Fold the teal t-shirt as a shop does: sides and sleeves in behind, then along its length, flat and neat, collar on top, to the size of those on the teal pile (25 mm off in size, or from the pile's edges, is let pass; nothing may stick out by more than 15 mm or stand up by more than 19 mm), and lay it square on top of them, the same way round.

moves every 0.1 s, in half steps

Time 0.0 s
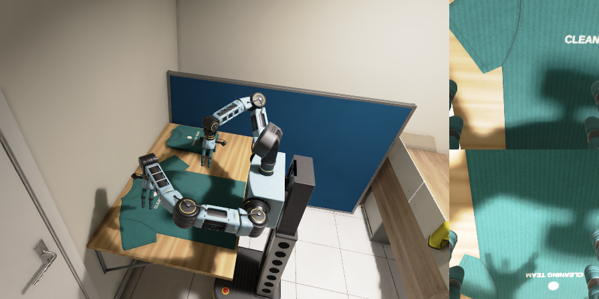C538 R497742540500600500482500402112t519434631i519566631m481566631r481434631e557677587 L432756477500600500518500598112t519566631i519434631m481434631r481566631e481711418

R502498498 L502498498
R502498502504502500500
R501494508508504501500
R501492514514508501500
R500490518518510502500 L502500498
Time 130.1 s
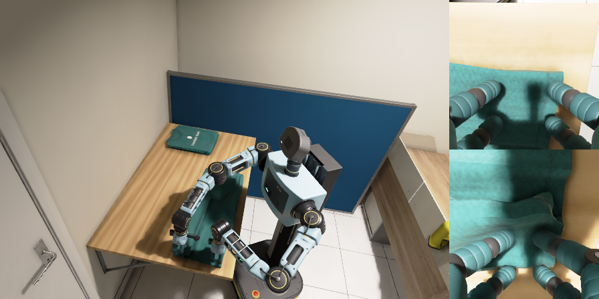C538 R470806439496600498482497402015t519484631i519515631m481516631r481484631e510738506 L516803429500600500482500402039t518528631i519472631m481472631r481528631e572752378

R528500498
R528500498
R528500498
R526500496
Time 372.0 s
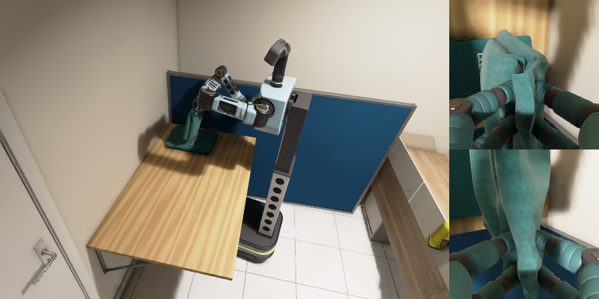C538 R480724686451587509415450516005t518491630i519513630m481514632r481493632e559728660 L471724639451587509415450516005t519511630i519490631m481490632r481511631e491663559

hold
R502496498 L502496498
R502486498e498484498 L502486498e500486502
R502468498e498468498 L502468498e500468502
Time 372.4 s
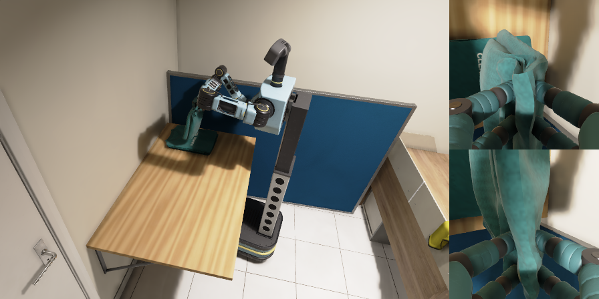C538 R480723686451587509415450515005t518491630i519513630m481514632r481493632e559728660 L471723639451587509415450516005t519511630i519490631m481490632r481511631e491663559

R502448498e496452500 L502450498e500452502
R504436498e492444501 L504436498e500446500
R504436498e494442503 L504436498e500446500
R502442498e496444502 L502442498e500448500
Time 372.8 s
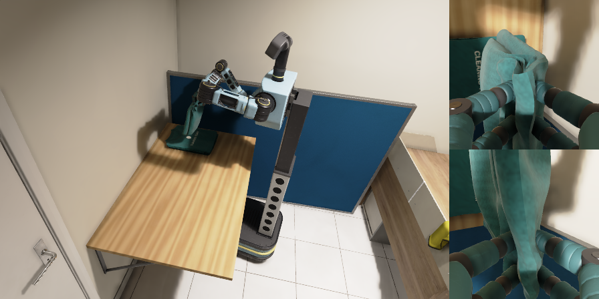C538 R480713686451587509415450516005t518491630i519513630m481514632r481493632e558719660 L472713639451586509415450516005t519511630i519490631m481490632r481511631e492654559

R502446498e498446502 L502448498e500450502
R502450498e500448500 L502450498e500452502
R502456498e504450498 L502458498e500454502
R502472498e504464498 L502472498e500468502
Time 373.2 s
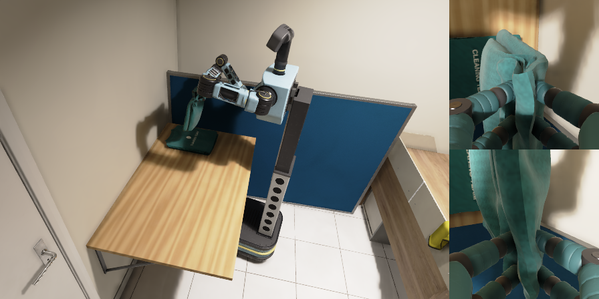C538 R480705686451587509415450516005t518491630i519513630m481514632r481493632e558710660 L471705639451587509415450516005t519511630i519490631m481490632r481511631e491645559

hold
hold
hold
hold
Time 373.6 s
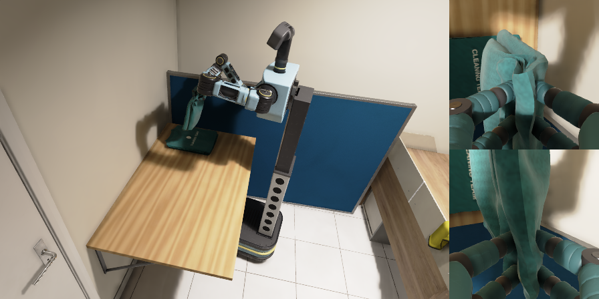C538 R480704686451587509415450516005t518491630i519513630m481514632r481493632e559708659 L471704639451587509415450516005t519511630i519490631m481490632r481511631e491643559

hold
hold
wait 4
B499501503
B497505512
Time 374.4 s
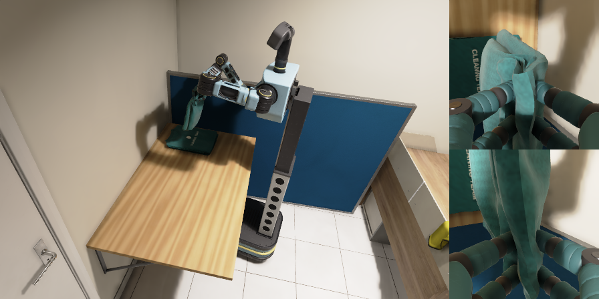C538 R480704686451587509415450515005t518491630i519513630m481514632r481493632e559708659 L471704639451587509415450516005t519511630i519490631m481490632r481511631e492643558

B494511525
B492516538
B489521549
B486525558
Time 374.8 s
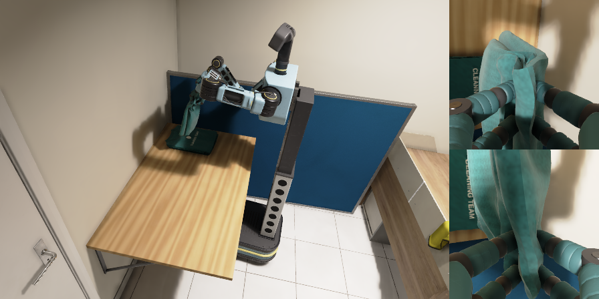C538 R472704667451587503413450507005t518491630i519513630m481514632r481493632e553708648 L468704620450586504414450507005t519511630i519490631m481490632r481510631e497643541

B483528566
B482530572
B481532577
B481533578
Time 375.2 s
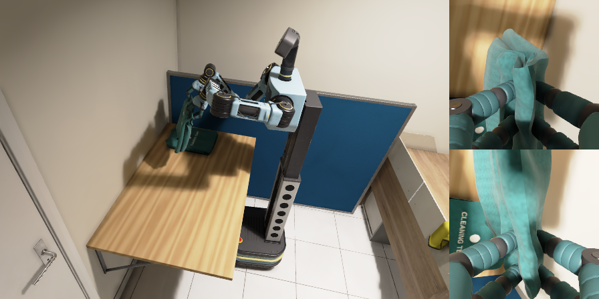C538 R462704625451587493414450489005t519491630i519513630m481514632r481493632e546708624 L469704578450587494414450489005t518511630i519490631m481490632r481510631e513643508

B481532578
B481531576
L504498500500498500500 B482530571
B484527564
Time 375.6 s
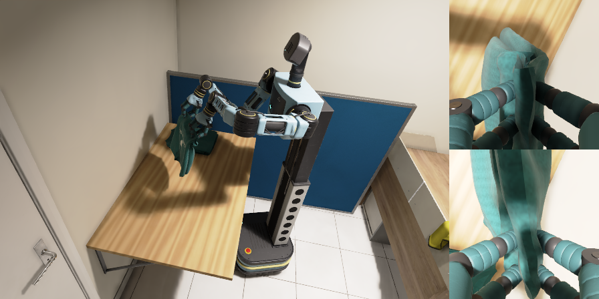C538 R462704579454587483418451470005t519491630i519513630m481514632r481493632e543708597 L478704534453587483419450470005t518511630i519490631m481490632r481510631e537643476

B487523556
B489519546
B492515535
B495510523
